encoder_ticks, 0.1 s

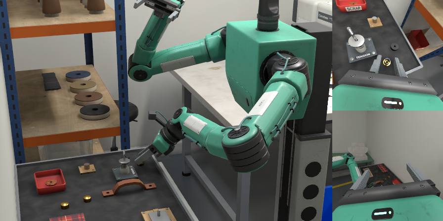R joints 70 20 -20 135 -116 82 10, 448 -31 477, 53 84 -11, 81 -46 36, 110. L joints 76 51 -100 132 -157 61 75, 529 123 27, 66 -31 -68, -42 -91 1, 37. Torso joints 703. Camera 792 1690 817, -20 -91 -37, -98 22 -1
2840,2273,1822,3583,725,2983,2161,110,2913,2626,913,3554,267,2746,2903,37,703

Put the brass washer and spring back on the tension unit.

2839,2273,1822,3583,725,2983,2161,110,2903,2624,911,3548,256,2744,2905,37,703
